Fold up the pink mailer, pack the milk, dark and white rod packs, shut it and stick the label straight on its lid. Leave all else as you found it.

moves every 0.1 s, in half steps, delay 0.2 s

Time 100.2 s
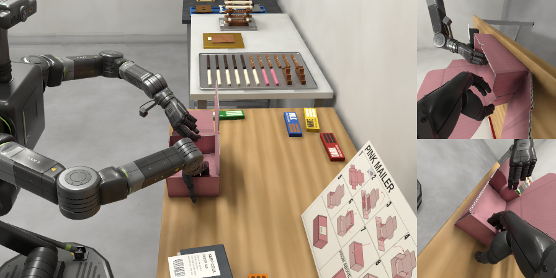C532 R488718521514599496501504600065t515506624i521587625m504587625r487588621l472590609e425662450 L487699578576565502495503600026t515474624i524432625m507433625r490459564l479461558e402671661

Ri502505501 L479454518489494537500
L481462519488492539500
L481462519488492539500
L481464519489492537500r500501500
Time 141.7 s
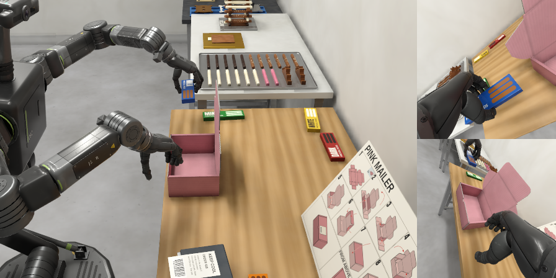C532 R465680499506600506562492578066t515506624i521588625m504587625r487588621l472590609e396646420 L480683618507600500400507496043t515484624i521426625m504425625r487426622l473429610e395645669

L505514385500500504500
L505516385
L505516385
L503516384499500502500e563494420
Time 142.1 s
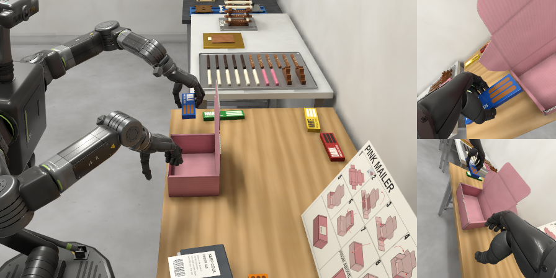C532 R465680499506600506562492578066t515506624i521588625m504587625r487588621l472590609e396646420 L481687593504600501400504496043t515484624i521426625m504425625r487426622l473429610e409644657

L505516385498500504500
L504514386
L505518387501500503500
L505524392501500503500
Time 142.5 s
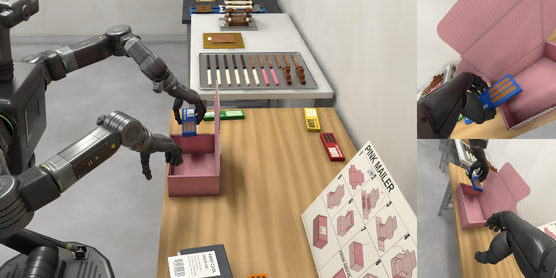C532 R465680499506600506561492578066t515506624i521588625m504587625r487588621l472590609e396646420 L482690573502600500400502496043t515484624i521426625m504425625r487426622l473429610e421643641

L508534404e537510409
L509552437499500502500
L509566466
L508570493
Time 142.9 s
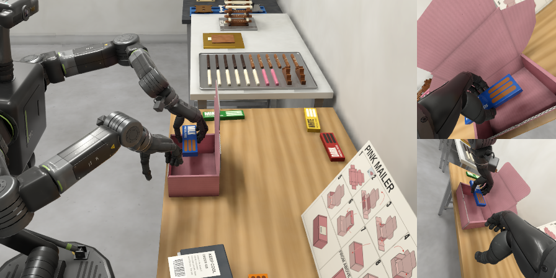C532 R465680499506600506562492578066t515506624i521588625m504587625r487588621l472590609e396646420 L484696553500600501400500496043t515484624i521426625m504425625r487426622l473429610e428646624

L506562501
L504546502
L500536500
L500526500
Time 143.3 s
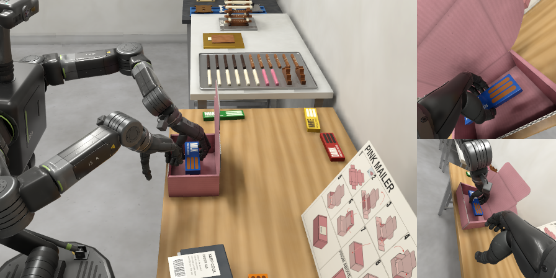C532 R465680499506600506561492578066t515506624i521588625m504587625r487588621l472590609e396646420 L486709551500600501400500496043t515484624i521426625m504425625r487426622l473429610e429653622

L499526502
L501526503e501510498
L500526504e502508496
L498516504
